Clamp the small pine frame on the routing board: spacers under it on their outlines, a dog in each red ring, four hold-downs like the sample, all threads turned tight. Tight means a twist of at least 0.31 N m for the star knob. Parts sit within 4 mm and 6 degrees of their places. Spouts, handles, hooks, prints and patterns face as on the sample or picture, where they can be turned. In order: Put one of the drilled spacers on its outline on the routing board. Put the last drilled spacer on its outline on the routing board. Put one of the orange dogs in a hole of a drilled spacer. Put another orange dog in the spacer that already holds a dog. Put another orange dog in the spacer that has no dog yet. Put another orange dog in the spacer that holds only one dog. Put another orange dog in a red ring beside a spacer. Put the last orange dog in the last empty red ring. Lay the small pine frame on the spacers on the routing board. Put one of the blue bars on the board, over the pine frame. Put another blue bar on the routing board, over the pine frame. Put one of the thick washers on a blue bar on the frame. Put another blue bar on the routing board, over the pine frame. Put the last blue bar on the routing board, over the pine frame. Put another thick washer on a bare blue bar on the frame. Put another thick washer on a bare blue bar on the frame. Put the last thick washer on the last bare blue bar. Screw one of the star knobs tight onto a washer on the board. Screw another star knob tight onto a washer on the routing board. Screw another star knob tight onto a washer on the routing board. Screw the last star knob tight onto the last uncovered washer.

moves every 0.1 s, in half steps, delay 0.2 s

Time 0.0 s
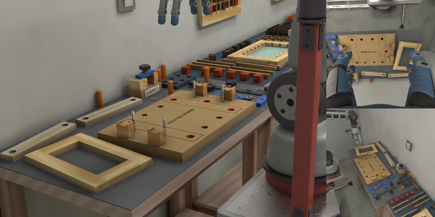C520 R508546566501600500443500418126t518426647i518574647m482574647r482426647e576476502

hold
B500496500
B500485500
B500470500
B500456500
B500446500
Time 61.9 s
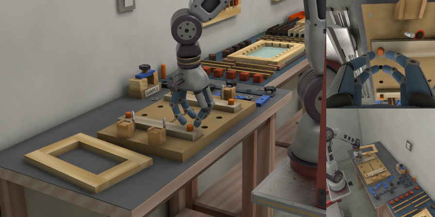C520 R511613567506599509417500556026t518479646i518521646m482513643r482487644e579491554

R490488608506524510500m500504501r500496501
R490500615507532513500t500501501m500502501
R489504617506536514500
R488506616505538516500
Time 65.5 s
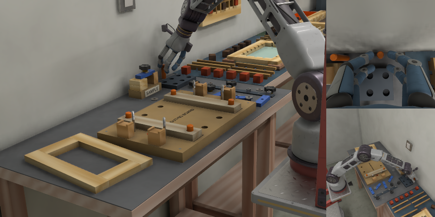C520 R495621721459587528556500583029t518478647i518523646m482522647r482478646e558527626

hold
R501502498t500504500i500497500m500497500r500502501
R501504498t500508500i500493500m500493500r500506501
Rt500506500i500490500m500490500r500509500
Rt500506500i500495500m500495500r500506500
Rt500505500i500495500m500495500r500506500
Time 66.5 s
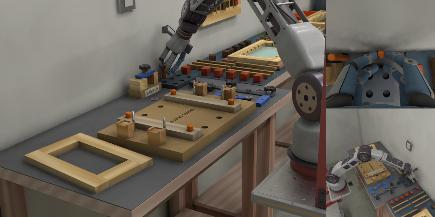C520 R495621721459587528556500583013t518486647i518516647m482512646r482488646e558528626

R499478493t500526486i500462477m500473483r500527483
R502472467500498500500r500527483
R504470438500496500500m500473483
R505470410501492498500
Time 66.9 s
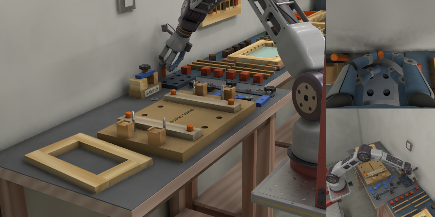C520 R495619720459587528556500583010t518488646i518514646m482505642r482495642e558527625

R507476395499486497500
R508478388497480496500
R508482388498476495500
R508480388498474495500
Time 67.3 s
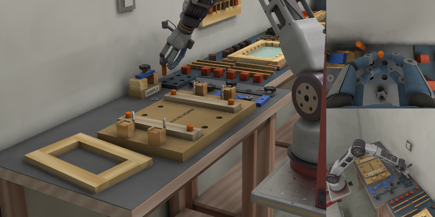C520 R496613703458587526551499586010t518488646i518514646m482504642r482495642e561515613

R507480390497474496500
R507482390497472496500
R508482388497472496500
R508480388496474498500
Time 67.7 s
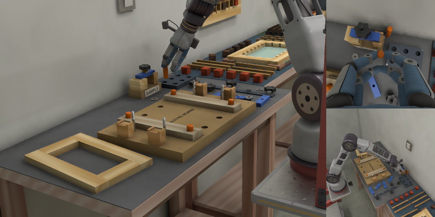C520 R497610682457588519538499593010t518488646i518514646m482504642r482495642e565505599

R507480390496474498500
R505482389498472499500
R502484387498472499500
R497488387498472499500
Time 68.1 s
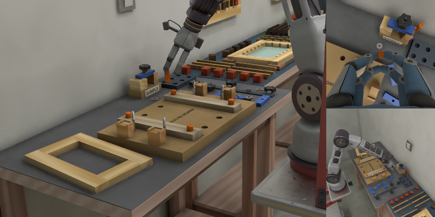C520 R499606659456589509519499598010t518488646i518514646m482504642r482495642e571498585

R492490389497474501500
R485492388497474501500
R481494388497472501500
R480498389496472503500
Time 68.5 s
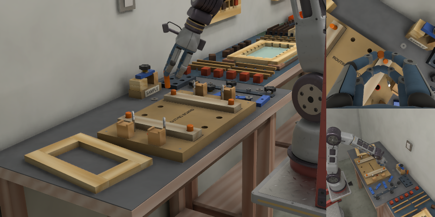C520 R498603632455590499497500600010t518488646i518514646m482504642r482495642e577494572

R479498391498474504500
R477496390498474504500
R476496389498474504500
R477498390497474505500
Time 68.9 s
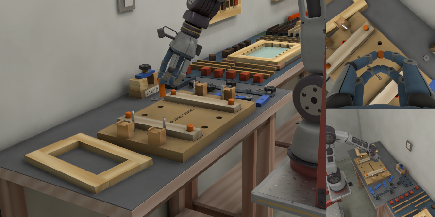C520 R494602608455589489478500597010t518488646i518514646m482504642r482495642e580492564

R479500391497478505500
R481510397498484504500
R481520408499490502500
R487528443
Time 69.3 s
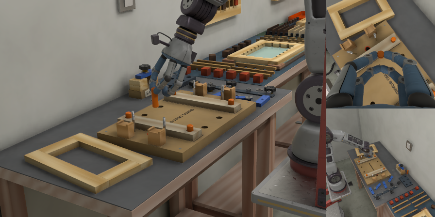C520 R489601584455587481461500592010t518488646i518514646m482504642r482495642e584491558

R496532478
R499522497
R500508500
hold
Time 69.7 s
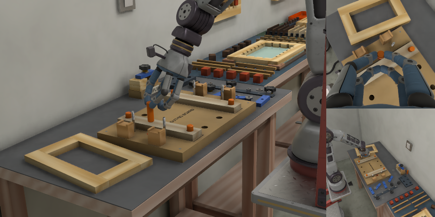C520 R487607571456587479457500590010t518488646i518514646m482504642r482495642e582491558

hold
R500502500
R501506498
R501512498
R500518500
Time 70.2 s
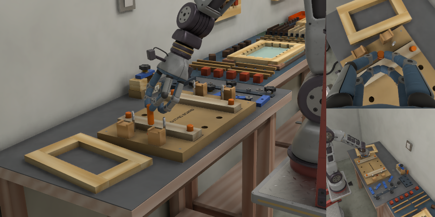C520 R487608571456587478457500590010t518488646i518514646m482504642r482495642e581491558

R500524500
R500528500
R500526500
R500522500
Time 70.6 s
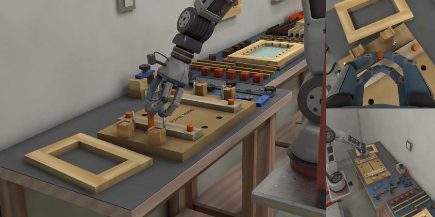C520 R487611571456587478457500590010t518488646i518514646m482504642r482495642e578492559

R500514500i500462476
hold
hold
hold
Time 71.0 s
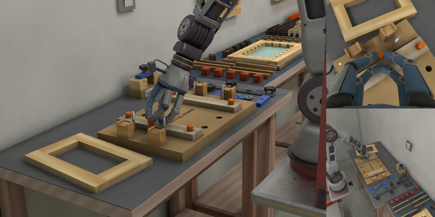C520 R487616571456587478457500590010t518488646i518514646m482504642r482495642e575492561

Rt500513494i500479490m500485492r500515492
Rt501500500i500499500m500499500r500501500
Rt500499500i500501500m500501500r500499500
hold
Rt500500499m500500499r500500499
Rt500499500i500500499
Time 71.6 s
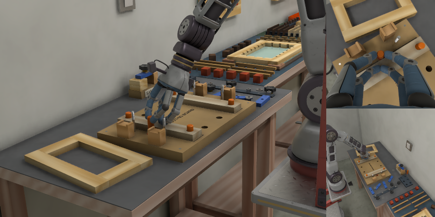C520 R487616571456587478457500590013t519486646i518515646m482506643r482493643e575492561

Rt500496500i500504500m500504500r500496500
Rt500493500i500506500m500510502r500491502
Rt500495500m500511503r500490503
Ri500502500m500509503r500491503
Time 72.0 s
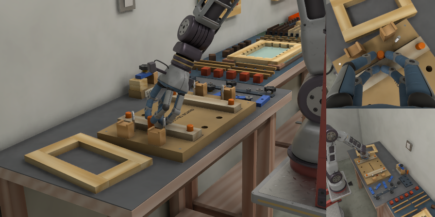C520 R487616571456587478457500590019t518483646i518518646m482508643r482490643e574492561

Rm500506502
Rm500505502r500495502
R500500500502498496500m500505501r500495501
R498498499504498488500m500505501r500495501
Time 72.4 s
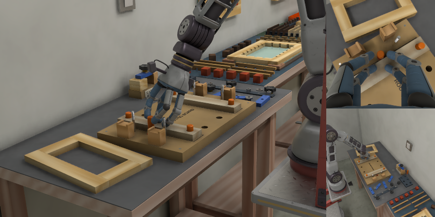C520 R487616571456587478457500590027t518479646i518522646m482518646r482482646e575492560

R497496496509500480500m500504501r500495501
R496494498513500471500m500501500r500499500
R496492498517500464500m500499500r500501500
R496492500519500460500
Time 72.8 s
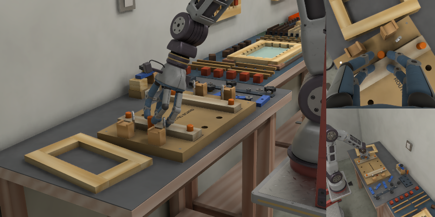C520 R487615571465592482456501590027t518479646i518522646m482522647r482477647e574492560

R496492498521500461500
R494494499520500463500r500501500
R494494499518502467500
R496496500513502471500
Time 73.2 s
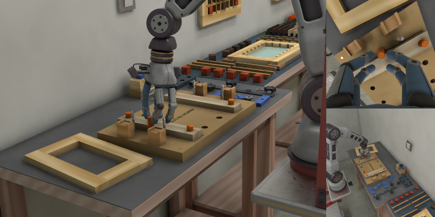C520 R487614571489599494456501590027t518479646i518522646m482521647r482478647e567494559

R498498499509500480500
R498500499
hold
hold
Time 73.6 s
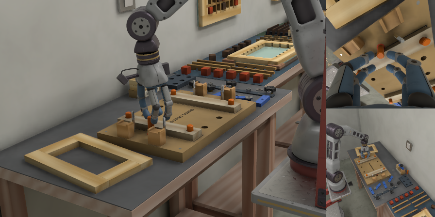C520 R487613572510599504456500590027t518479646i518522646m482521647r482479647e558497558

R499498502t500502500i500498500m500497500r500503500
Rt500506500i500494500m500493500r500507500
Rt500509500i500491500m500495500r500505500
Rt500504500i500496500m500495500r500505500
Rt500504500i500496500m500495500r500505500
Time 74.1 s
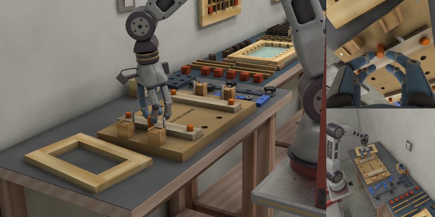C520 R487613572510599504456500590022t518481646i518520646m482519647r482482647e557497558

Rt500506498i500491497m500491497r500509497
Rt500519491i500472486m500473486r500527486
Rt500530481i500457471m500461472r500539472
R500506500t500533479i500455467m500464472r500536472
